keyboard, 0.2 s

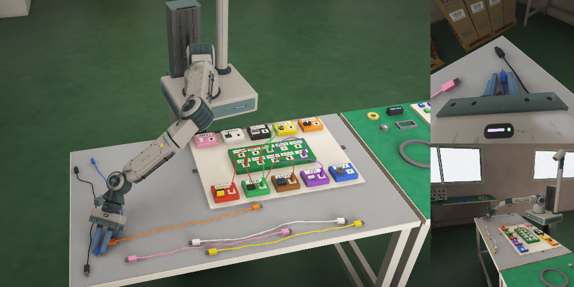R -389 1225 1001, -26 62 -74, -94 0 34, 22. Base. Camera 1241, 0 62 79, 100 0 0

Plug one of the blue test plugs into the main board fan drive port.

> f1 w1 x22
